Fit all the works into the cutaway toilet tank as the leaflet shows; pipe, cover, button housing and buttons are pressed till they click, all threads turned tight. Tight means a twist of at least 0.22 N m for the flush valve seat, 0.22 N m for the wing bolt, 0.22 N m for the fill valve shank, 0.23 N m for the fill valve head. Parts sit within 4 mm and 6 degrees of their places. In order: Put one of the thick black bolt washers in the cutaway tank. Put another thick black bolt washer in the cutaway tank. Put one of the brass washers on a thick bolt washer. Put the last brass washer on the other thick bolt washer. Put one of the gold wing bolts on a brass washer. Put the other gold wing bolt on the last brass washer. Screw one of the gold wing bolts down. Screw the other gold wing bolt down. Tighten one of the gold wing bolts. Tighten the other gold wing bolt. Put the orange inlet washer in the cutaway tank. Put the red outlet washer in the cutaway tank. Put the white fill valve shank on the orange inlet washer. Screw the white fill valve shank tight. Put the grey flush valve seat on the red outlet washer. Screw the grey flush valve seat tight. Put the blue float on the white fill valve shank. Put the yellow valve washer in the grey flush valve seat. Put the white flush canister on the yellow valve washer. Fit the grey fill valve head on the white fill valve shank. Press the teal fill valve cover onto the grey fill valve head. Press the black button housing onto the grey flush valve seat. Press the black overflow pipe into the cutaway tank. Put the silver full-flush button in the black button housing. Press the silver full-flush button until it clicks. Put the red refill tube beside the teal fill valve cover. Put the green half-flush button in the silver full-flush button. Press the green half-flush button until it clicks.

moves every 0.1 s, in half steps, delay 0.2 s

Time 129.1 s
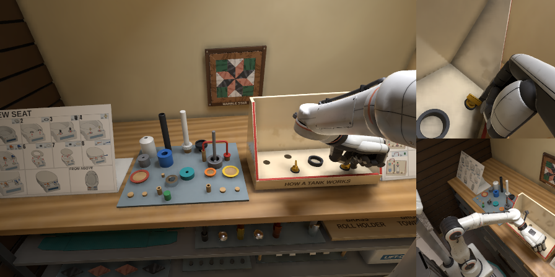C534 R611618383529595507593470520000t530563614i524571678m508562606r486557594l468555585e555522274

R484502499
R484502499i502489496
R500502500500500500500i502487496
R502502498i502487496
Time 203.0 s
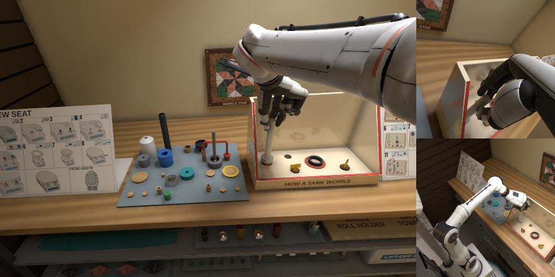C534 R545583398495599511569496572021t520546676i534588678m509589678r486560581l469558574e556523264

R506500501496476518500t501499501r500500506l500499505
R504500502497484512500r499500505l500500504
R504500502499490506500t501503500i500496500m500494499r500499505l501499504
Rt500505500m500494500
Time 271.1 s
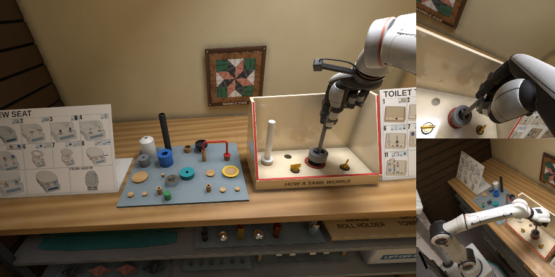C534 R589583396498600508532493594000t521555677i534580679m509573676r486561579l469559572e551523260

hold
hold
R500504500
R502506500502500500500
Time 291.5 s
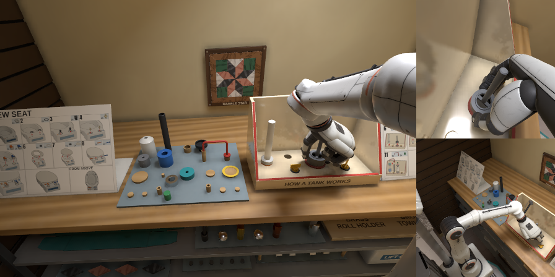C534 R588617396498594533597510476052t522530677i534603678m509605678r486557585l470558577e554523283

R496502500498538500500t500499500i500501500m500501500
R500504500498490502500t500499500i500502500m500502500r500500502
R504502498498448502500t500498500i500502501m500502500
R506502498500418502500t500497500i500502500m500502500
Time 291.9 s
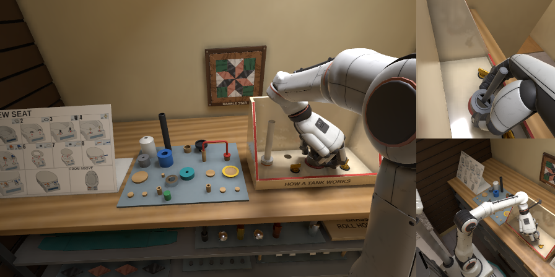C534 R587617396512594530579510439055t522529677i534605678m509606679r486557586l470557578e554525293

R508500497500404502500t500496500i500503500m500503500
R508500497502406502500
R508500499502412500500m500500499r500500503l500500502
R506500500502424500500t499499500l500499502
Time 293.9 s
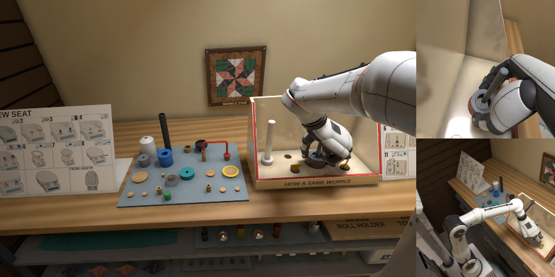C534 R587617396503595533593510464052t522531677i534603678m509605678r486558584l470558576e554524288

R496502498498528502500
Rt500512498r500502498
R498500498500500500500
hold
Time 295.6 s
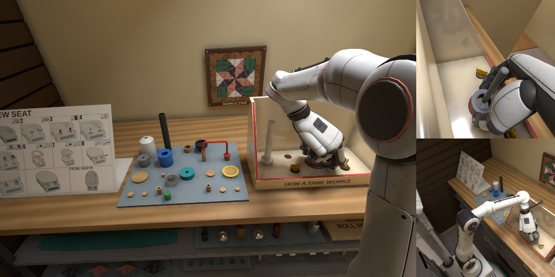C534 R587617396514594530574510434052t521531677i534603678m509605678r486560579l469559572e554526297

R506500496500426500500t499498500i500501500m500502500l499500500
R508500497500408502500t499498500i500502500m500502500
R508500499502404502500t499496500i500503500m500504500
R506500500502410500500t500496500m500502500r500499502l501499503
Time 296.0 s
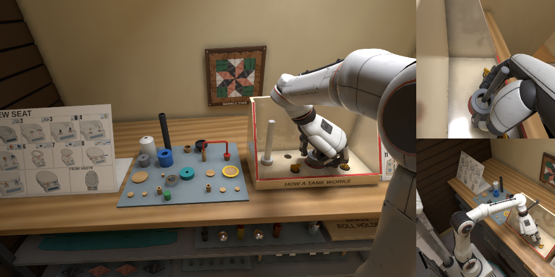C534 R587617396500595531595510470056t522528677i534605678m509607678r486560579l468559572e555523281

R506500500502420500500m500499500r500499505l501499504
R506500500502434500500t500499500r500499505l502497508
R506500500504446500500t500506500i499495500m500496500r500499512l502497510
R504498502504464500500m500495500
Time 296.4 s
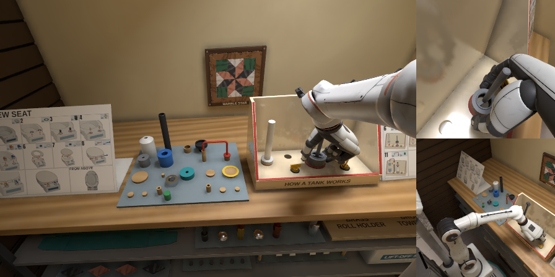C534 R587618396481595524594511532062t521525677i534608678m509609678r486558583l469558576e554522268

R504500500502480500500i500494500m500495500
R502500500502488500500t500505500i500499500m500500499
R500500500502498500500t500504499i500498499m500498499
R500500498500512500500t500508498i499496499m500496499r499500496l500501497
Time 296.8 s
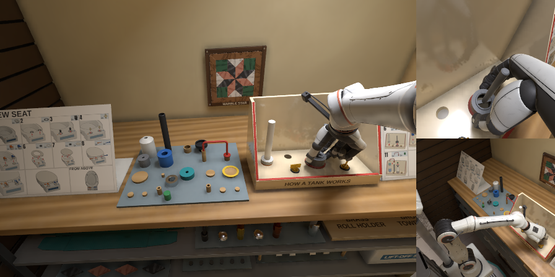C534 R588617396475595520584511554054t521529677i534603678m509605678r486557594l470555585e553522267

R498502498500526500500t501512498i499493499m500493499l501500496
R498502498500542500500t501512498r500500496l501501496
R496502496500556500500m500493498r500500496l501501496
R496502496500570500500t501512498r500501496
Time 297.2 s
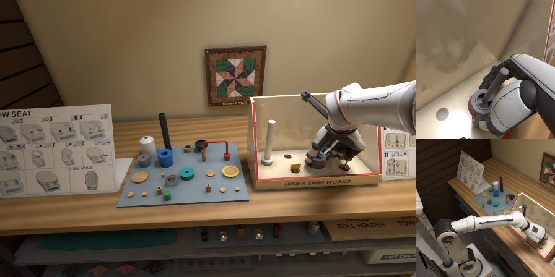C534 R588617396478595523590510543052t521531676i534603678m509605678r486557590l470556582e554522267

R494502497498580500500i499493499r500501496l500501497
R492502499496588500500r500501496l500501497
R492502501496594500500t501511498i499494499
R492502501498588500500t500506499i500497499m500497499r500500499l501500500
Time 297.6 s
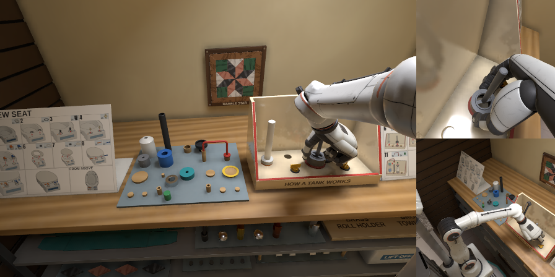C534 R587617396493594532599510491052t521531677i534603678m509605678r486558585l470557577e555523279

R494502500498570500500t501500500i500501500m500501500r500500502l500499502
R496502500498528500500t500499500i500501500
R500502498498480502500t500498500i500502500m500502500
R506502496498440502500t500498500i500502500m500502500
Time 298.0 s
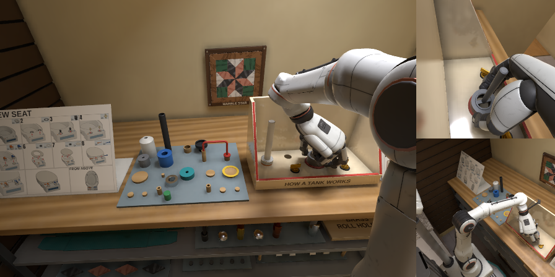C534 R587617396512594530578510438054t521530677i534604678m509606678r486558585l469557577e554526295

R508502497500414502500t500496500i500503500m500503500
R508500497502404502500
R508500497502406500500t500497500m500500499r500500503l501500502
R506500500502414500500m500499500r500498504
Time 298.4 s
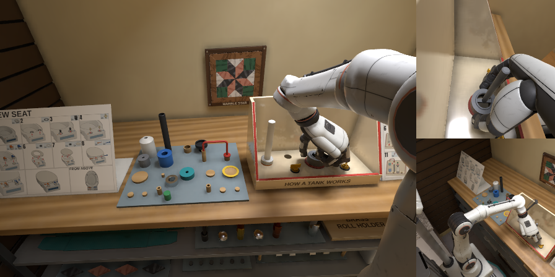C534 R587618396496595531597510480060t521527677i534607678m509609678r486558586l469557578e555523278

R504500502502428500500r500499506l500500502
R506498501502440500500t500503500i500497500m500499501r500500506l500499505
R506498501502458500500t500505500i500494500m500495500
R504500500502474500500t500505500i500494500m500495500
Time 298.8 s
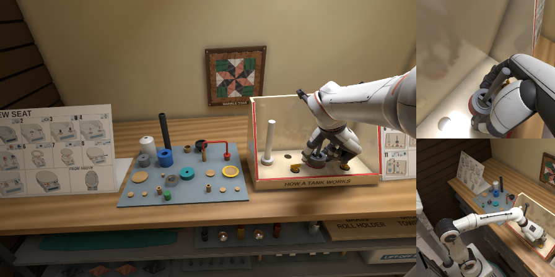C534 R587618396479595523592511538062t521525677i534608678m509609678r486557591l469557580e554522268

R502502500502486500500t500504500i500494500m500494500
R500502500502494500500t500501500i499498500m500499500
R500502498502506500500t500506499i499497499m500497499r499500498l501500499
R498502498500520500500t501511498i499495499m500495498r499500496l501501496
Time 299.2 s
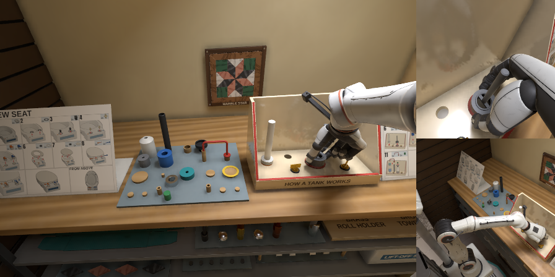C534 R588617396475595520583510554054t521528677i534602679m509605679r486557594l469556584e553522267

R496502496500536500500t501513498i499494499m500494498r500500496
R496502496500550500500i499492499m500493498r500500496l501501496
R496502496500564500500m500492498r500500496l501501497
R494502497498576500500i499491498r500500496l501501497
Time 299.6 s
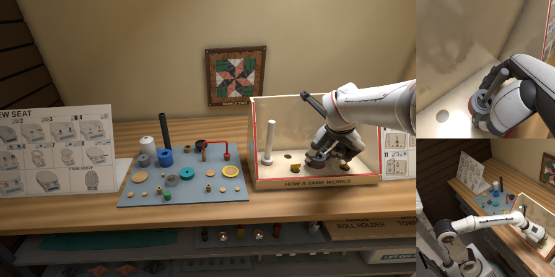C534 R588617396480595525592510537052t522530677i534603678m509605678r486557590l470557581e554522268

R494502499498584500500t500512498r500501496l500501497
R492502499498592500500
R492502501496594500500t500508499i499495499m500495499r500500498
R492502501496578500500t500502500i500499500m500499500r500499501l501500501
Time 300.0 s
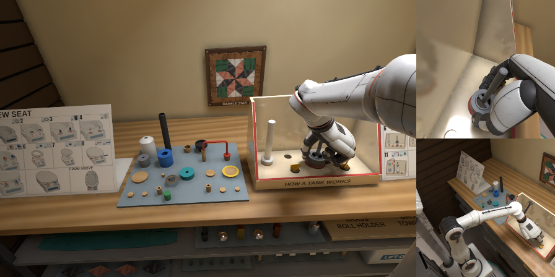C534 R588617396497594533598510481052t522530677i534602678m509604678r486558585l470558576e554523282

R494502500498546500500t500499500i500501500m500501500r500499502
R498502500498500500500t500499500i500502500m500502500r500500502
R504502498498456502500t500498500i500502500m500502500
R508502497500422502500t500497500i500502500m500502500
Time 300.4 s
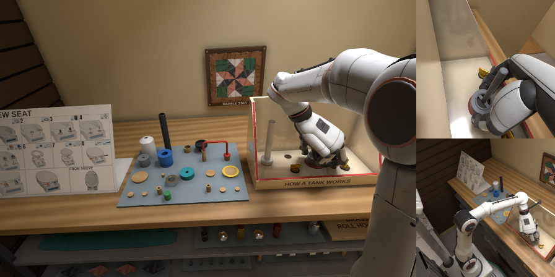C534 R587617396512595530578510438055t522529677i534604678m509606678r486557586l470558577e554525294

R508500497502408502500t500496500i500503500m500504500
R506500498502406502500i500504500m500501500r500500501l500499502
R506500500502410500500t500499500i500502500r500500503
R506500500502422500500l500499502
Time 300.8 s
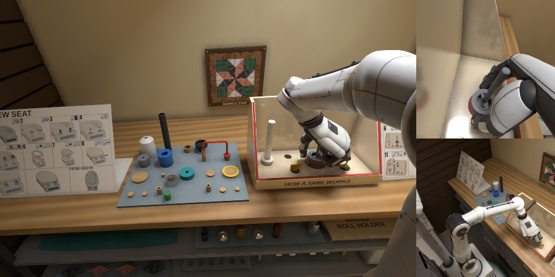C534 R587618396493595531599510490062t522525677i534607678m509610678r486557587l470558577e555522275

R506500500502436500500r500500503l500500502
R506498501502452500500t500506500i499494500m500494500r499500505l501498505
R504500502502466500500
R502500500502480500500i500493500m500494500
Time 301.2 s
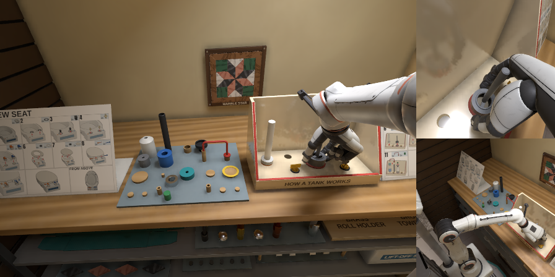C534 R588618396478595522590511543062t522525677i534608678m509608678r486557590l469557580e554522267

R500500500502490500500t500500499i500498499m500498499l500500501
R500502500502502500500t500505499i500497499m500496498r500500499l500500499
R500502498502514500500t500510498i499495499m500494498r500500496l500501497
R498500496500530500500t501513498i499494499m500493498l501501496
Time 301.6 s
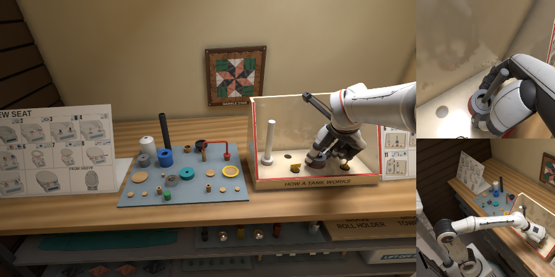C534 R588618396475595519583510555054t522529677i534603678m509605679r486557594l470555584e553522267

R496502496500546500500i499494499r500500496l501501496
R496502496500558500500i499493499m500492498r500500496l501501496
R494500497498570500500r500501496
R494502499498582500500r500501496l500501497
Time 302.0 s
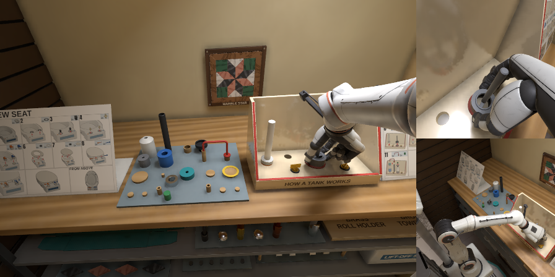C534 R588618396481595526594510531052t522531676i534603678m509605678r486557589l470557580e554522268

R492502499498590498500t500511498r500501496l500501497
R492502501498596498500
R492502501498584500500r500501496l500501497
R494502500498564502500
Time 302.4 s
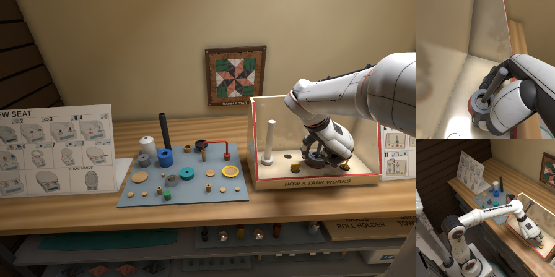C534 R587617396501594533595510469052t522530676i534603678m509604678r486558584l469558576e554524286

R496502500498538502500
R498500500498514500500r499502498l500501499
hold
R498500498
